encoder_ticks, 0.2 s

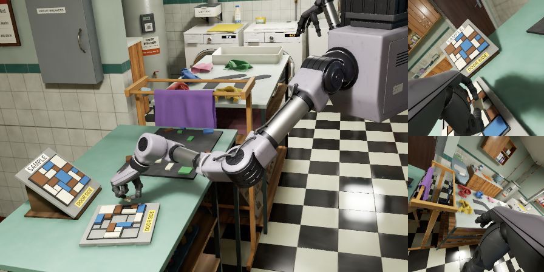R joints 65 23 87 23 -115 -1, 611 -426 402, 0 0 -100, 100 0 0, 96, tips 15 -12 123, 26 105 124, 5 106 125, -16 106 122, -40 102 103. L joints -1 56 86 27 -62 46, 450 677 53, -5 6 -100, -74 -67 -1, 8, tips 15 -29 109, 22 -59 110, 5 -45 63, -12 -42 56, -28 -41 51. Torso joints 789. Base. Camera -703 1204 783, 74 -55 -39, -62 -78 -7
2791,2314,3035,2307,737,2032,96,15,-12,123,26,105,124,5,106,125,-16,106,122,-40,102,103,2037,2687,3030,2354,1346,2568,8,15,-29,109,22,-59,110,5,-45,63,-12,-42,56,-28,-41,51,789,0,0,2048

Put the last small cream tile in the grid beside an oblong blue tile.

2791,2314,3035,2307,737,2032,96,15,-12,123,26,105,124,5,106,125,-16,106,122,-40,102,103,2125,2658,2904,2301,1332,2535,0,17,-36,106,21,-52,106,5,-45,63,-12,-42,56,-27,-40,51,789,0,0,2048
